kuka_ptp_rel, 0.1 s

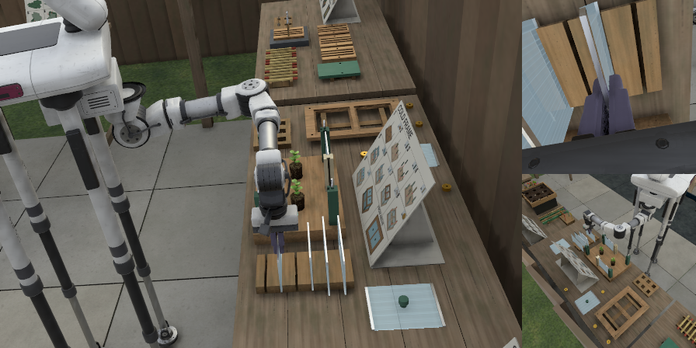R joints 5 96 94 99 84 85 2, 546 -421 100, 0 0 -100, -97 26 0, 3. Torso joints 614. Base. Camera 363 -1466 1058, 13 82 -56, 97 -23 -11

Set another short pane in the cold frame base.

PTP_REL {A1 -0.04, A2 0.53, A3 -0.56, A4 -0.05, A5 -0.61, A6 0.47, A7 0.07}
GRIP(0.0)
